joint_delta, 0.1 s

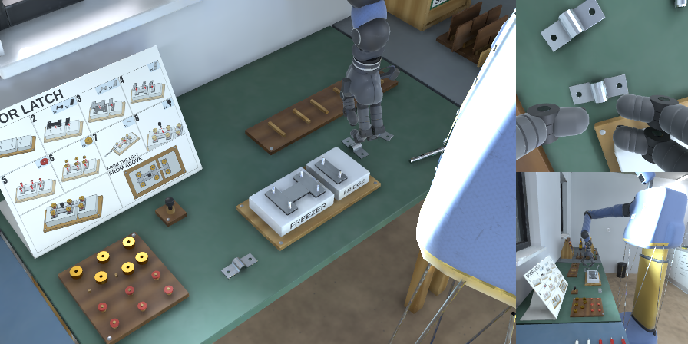R joints 82 64 -123 126 -57 -26 7, 457 -376 66, 0 0 -100, -75 66 0, 21, tips 0 -23 158, 15 21 160, -15 21 160. Torso joints 877. Base. Camera 49 766 1111, 36 -61 -71, -86 -52 1

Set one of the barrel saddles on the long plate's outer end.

R489495480479537491343501t500500499i500500500m500500500 B500500500
